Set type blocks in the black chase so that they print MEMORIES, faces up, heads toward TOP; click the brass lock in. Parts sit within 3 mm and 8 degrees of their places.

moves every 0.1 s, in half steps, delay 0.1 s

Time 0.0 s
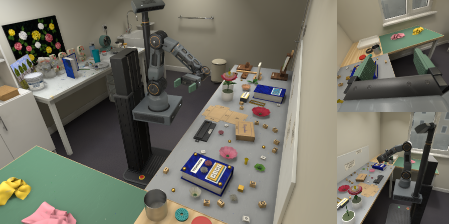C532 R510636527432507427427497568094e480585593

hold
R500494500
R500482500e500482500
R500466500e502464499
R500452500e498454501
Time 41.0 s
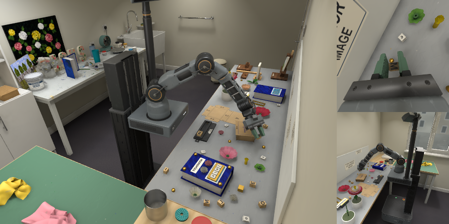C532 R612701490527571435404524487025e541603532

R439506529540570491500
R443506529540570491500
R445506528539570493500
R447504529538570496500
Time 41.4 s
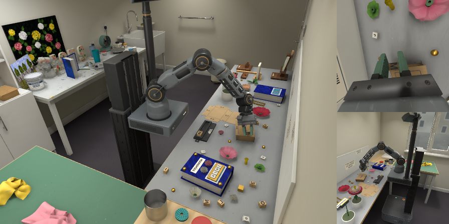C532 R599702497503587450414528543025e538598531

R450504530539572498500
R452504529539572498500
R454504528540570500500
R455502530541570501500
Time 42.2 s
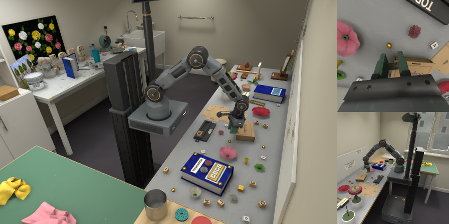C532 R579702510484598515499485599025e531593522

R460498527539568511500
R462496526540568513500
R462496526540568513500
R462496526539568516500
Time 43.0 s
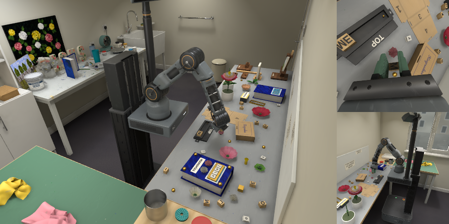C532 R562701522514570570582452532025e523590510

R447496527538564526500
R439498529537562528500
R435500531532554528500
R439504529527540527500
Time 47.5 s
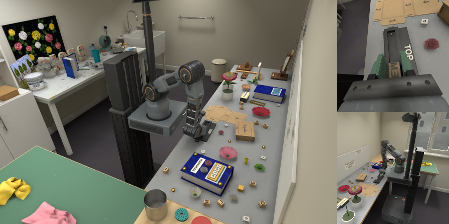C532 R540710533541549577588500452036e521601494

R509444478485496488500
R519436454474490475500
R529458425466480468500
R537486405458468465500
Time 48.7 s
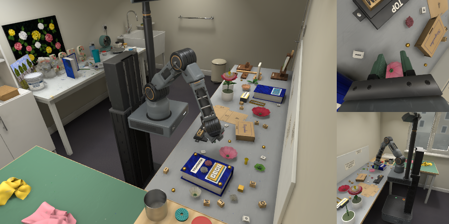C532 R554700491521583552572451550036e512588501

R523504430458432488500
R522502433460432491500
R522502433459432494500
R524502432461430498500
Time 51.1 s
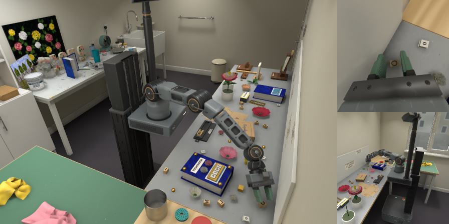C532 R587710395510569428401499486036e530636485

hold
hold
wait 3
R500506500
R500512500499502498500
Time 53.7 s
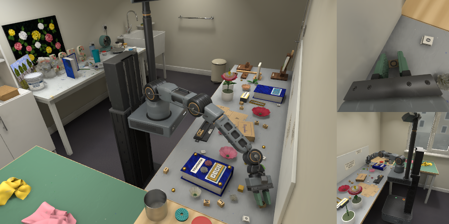C532 R587715395510568427401500487025e530641485

R501464502
R499442503
R493426517500502500500
R483424542500504500500
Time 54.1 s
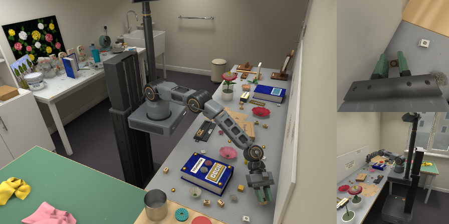C532 R587708395510568427401501487025e530634486

R475440569500506500500
R468470591502510499500
R461494600501512497500
R461502603501512497500
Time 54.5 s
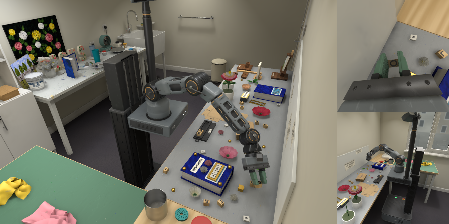C532 R582696409507568427400501491025e528613493

R461502603501514497500
R461502605501516497500
R461504605501516497500
R461504605501518497500
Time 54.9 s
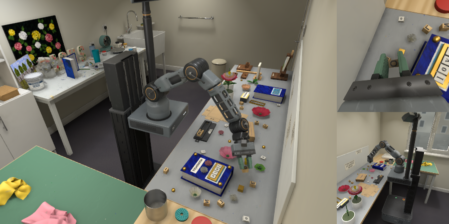C532 R574695431502568426400504501025e527600503

R461504603501520497500
R460504606501520497500
R461502603500520496500
R461502603500520496500
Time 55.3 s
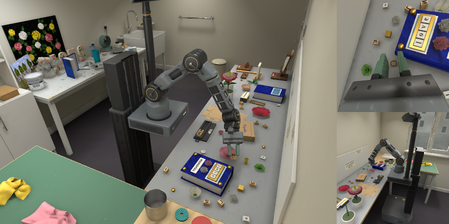C532 R566696453494568427401506514025e527592513

R461502605501520497500
R461502605501518497500
R461504605500518496500
R460504606500518496500
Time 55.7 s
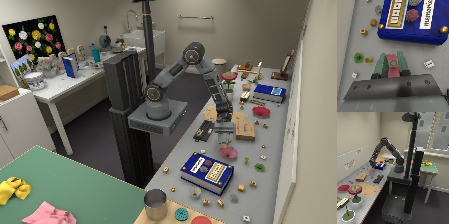C532 R559696476486568428404509527025e527587525

R460502606501518497500
R461502605501516497500
R461504605499514498500
R461502605500512500500
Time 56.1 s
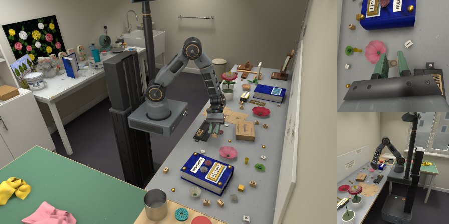C532 R551696498479568429409513539025e526585537

R461506605502512499500
R461514603502510499500
R467526589500506500500
R475536569500504500500
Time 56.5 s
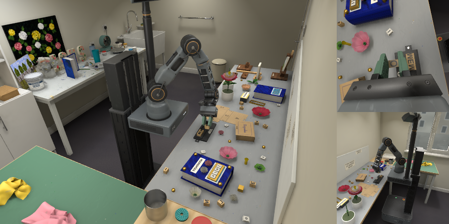C532 R543697520475567431412514545025e524584550

R485538546
R492528524
R497516511
hold
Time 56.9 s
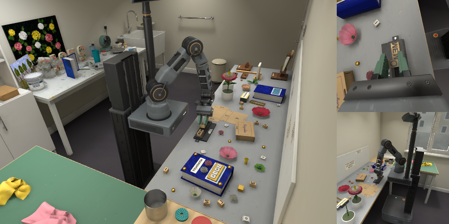C532 R539703531474567431413514547025e528589558

R500502500
hold
hold
hold
R498508501
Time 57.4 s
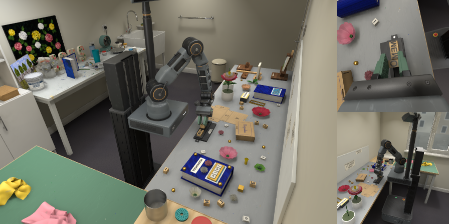C532 R539704531474567431413514547025e528589558

R497516499
R498520501
R500520500
R500516500
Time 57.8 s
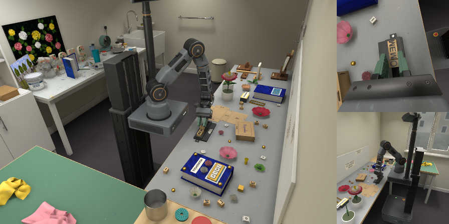C532 R539707531473567431413514547025e530591559

R500510500
R498506501
R496502502501500502500
R499504498506500512500
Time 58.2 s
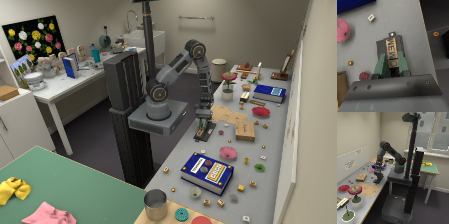C532 R539709531474567431413514547025e532593560

R501506497514500522500
R501508497510500520500
R500508496505500509500
R497508495502500504500
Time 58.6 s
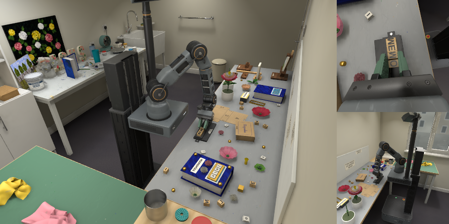C532 R539711531466568435412501547025e533595557

hold
R498504496
hold
hold
R500500500
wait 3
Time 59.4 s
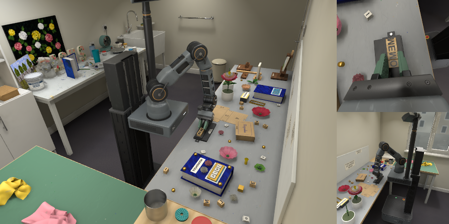C532 R539711530465568436412500547025e534595557

R500500500500500500511
hold
hold
hold
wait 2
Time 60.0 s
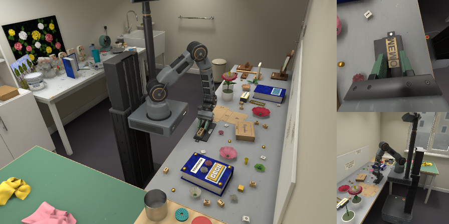C532 R539711530465568436412500547036e534595557

R499496498
R499488498
R506474499500504500500
R528458506500512500500
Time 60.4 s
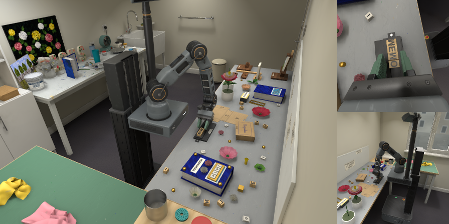C532 R539709530465568436412500548036e533594557

R554454513500528500500
R574472518502550499500
R585490522504566498500
R582500524502574499500
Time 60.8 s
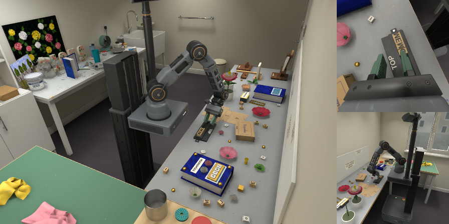C532 R552702533450569448428500570036e533593553

R573500524502578499500
R565500523504578498500
R563502522503578496500
R560502521501580497500
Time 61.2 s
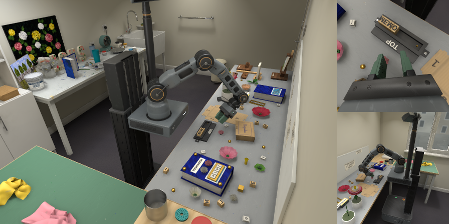C532 R568702538431570484477499597036e542604545

R558502522501580497500
R558502522501578497500
R560502521499578498500
R564500519499580498500
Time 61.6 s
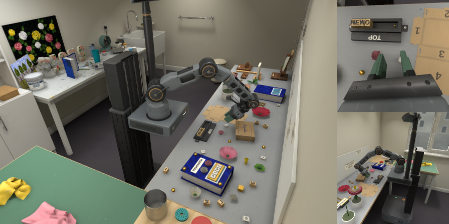C532 R581702542435572524534499594036e547613537

R565500518499580498500
R565502518498580496500
R568502519496580497500
R573500519497580499500
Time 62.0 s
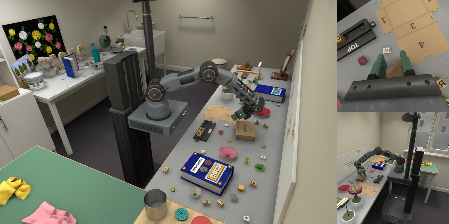C532 R595702546460573555581500559036e547616530

R578502516499580498500
R582502516497580499500
R590504517497580499500
R599510519497574499500
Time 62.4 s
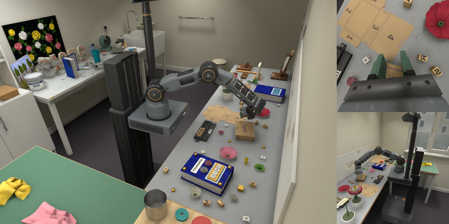C532 R613702549496574567600500505036e547615528

R598520515498562501500
R578530512498542501500
R552534509500524500500
R529528508499510498500
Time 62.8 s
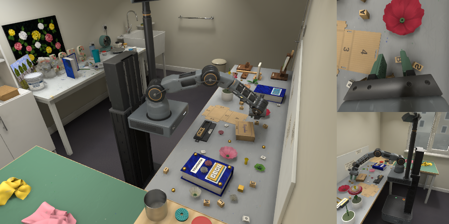C532 R631706551521575563595501467036e549622531

R513520504
hold
hold
hold
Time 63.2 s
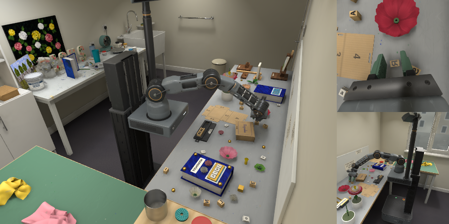C532 R634710552523575562594500465036e551627531

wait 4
R500510496
R499518494
R498524496
R499522498498500501500
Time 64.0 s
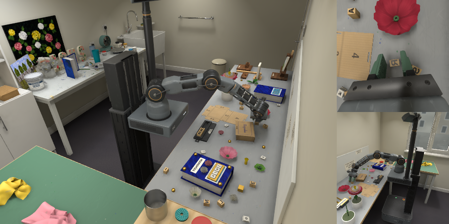C532 R634712551523575562594500465036e551629531

R500518500
R502512499
hold
hold
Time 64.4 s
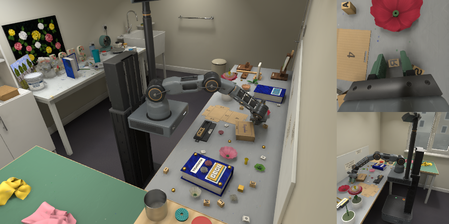C532 R634716551523576561594500465036e552632531

hold
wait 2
R500500500500500500484
hold
hold
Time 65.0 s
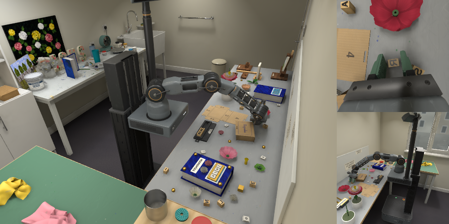C532 R634716551523576561594500465035e552632531

hold
hold
hold
R498494501500500500494
R498482501
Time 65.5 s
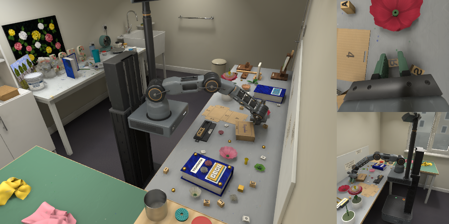C532 R634716551523576561594500465025e552632531

R497462499500498500500
R492440497500494500500
R466434495501480502500
R429444493501456502500
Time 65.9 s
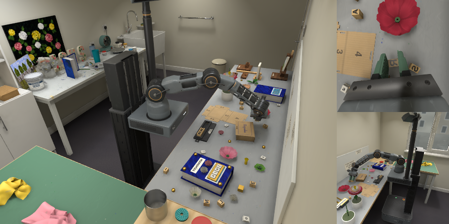C532 R632706551521576562595500468025e550626531

R405464490499436503500
R400484488500424504500
R406500487498420505500
R412504486498418505500
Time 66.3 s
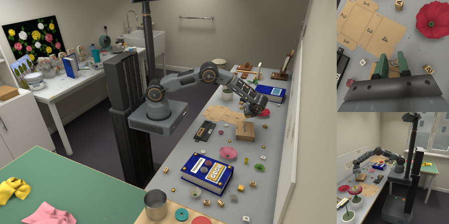C532 R613700549490576565599501514025e547617529

R418502485498418505500
R425500484497418504500
R427502485497416504500
R429502484495416503500
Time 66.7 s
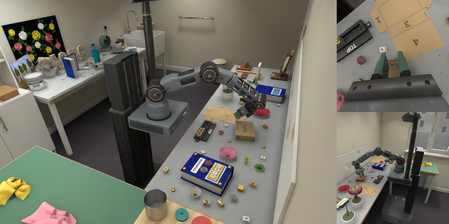C532 R596700547454576546574504567025e548617532

R433502483495418503500
R437500483495418503500
R439500482496418500500
R437502483496416500500
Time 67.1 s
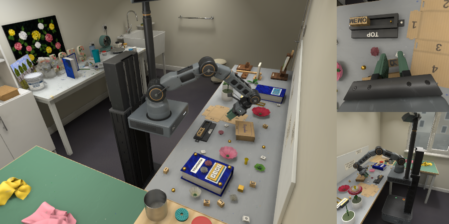C532 R582700543435576509523507597025e547612539

R437502483496418500500
R439502482495418498500
R436500481495418498500
R430500482495418498500
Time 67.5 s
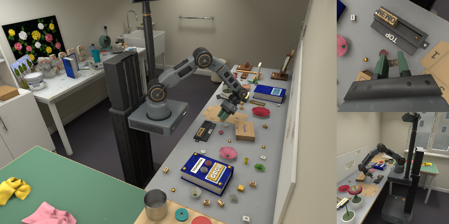C532 R569700540443576470464510593025e540602548

R421502482496420497500
R412504482496424497500
R414508485497438499500
R427516490497462499500
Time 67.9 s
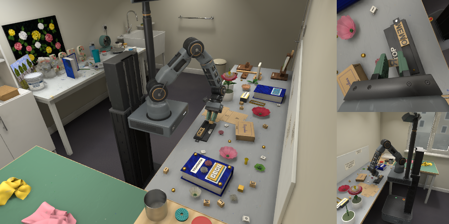C532 R551701536471576442420513558025e529589555

R449522492500482500500
R470520495500492500500
R487512497
R496504500
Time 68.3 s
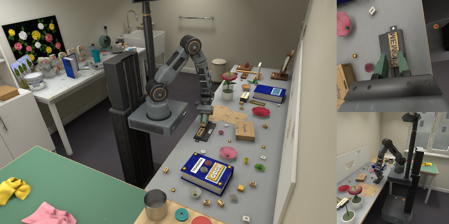C532 R541705535479575438412514546025e525586558

hold
R500500500
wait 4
R501508502500502500500
R502518504500504500500
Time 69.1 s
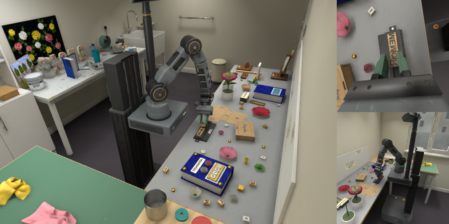C532 R541705535479575438413514547025e526587558

R502522504
R501518502
R500514500
R500510500
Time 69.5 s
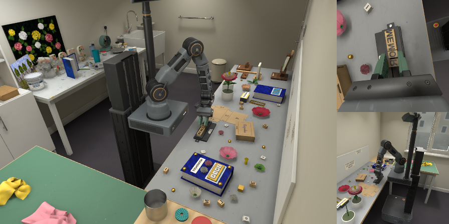C532 R541709535478575438413514548025e529590559

R498506501
R498504501501500502500
R500504500506500512500
R503506496511500521500
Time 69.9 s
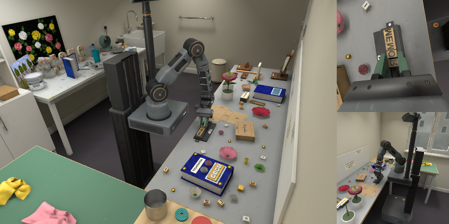C532 R541710536477575439413512548025e530591559

R502508495509500518500
R500508496505500509500
R497506495
R496504493
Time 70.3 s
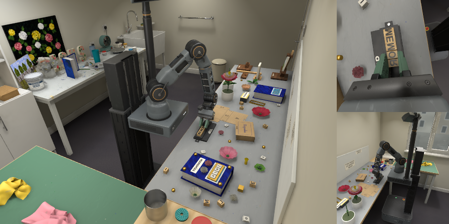C532 R542712535468576443413500549025e532593557

R496504493500500500500
R498504496
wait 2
R500500500
hold
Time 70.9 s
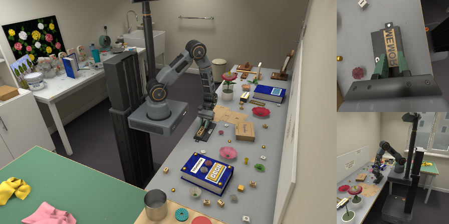C532 R541712534468576443413500549025e532593556

hold
hold
R500500500500500500511
hold
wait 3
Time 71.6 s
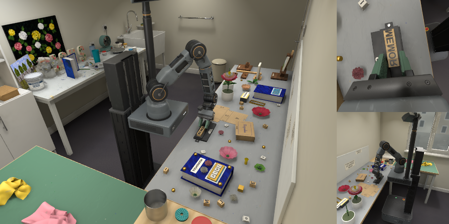C532 R541712534468576443413500549036e532593557

hold
R500496500
R499488498
R491480487500508500500
R469476462502528499500
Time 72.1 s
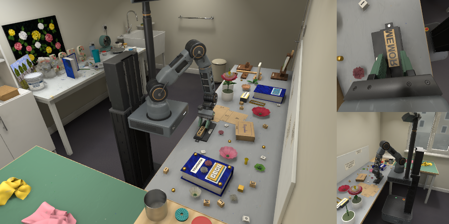C532 R541711534468576443413500549036e532592556

R453480443504548498500
R449490440505566497500
R456498448507576496500
R462500456506578495500
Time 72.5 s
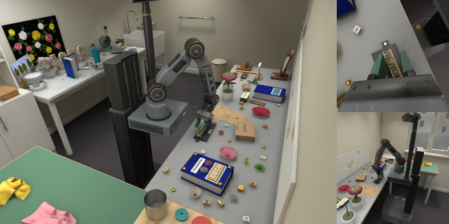C532 R533707525453578458433500574036e529588545

R465500462505580493500
R469502466504578494500
R473502469504578494500
R477500472504578494500
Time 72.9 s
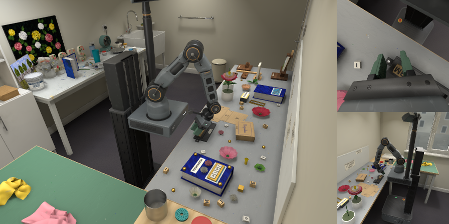C532 R525707517442581493485498599036e526587528

R477500473504580494500
R480500474504578494500
R482500473504578495500
R482500473504578495500
